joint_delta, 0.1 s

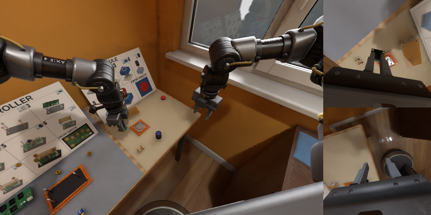R joints 111 38 -115 115 -73 10 41, 481 -269 134, 0 0 -100, -82 -57 0, 50. L joints 109 10 -123 101 -58 13 75, 510 105 89, 0 0 -100, 97 -25 0, 15. Torso joints 645. Base. Camera 129 -14 591, 68 -13 -73, -18 -98 0

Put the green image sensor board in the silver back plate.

R500500500500500501500500 L500423473403531547275497
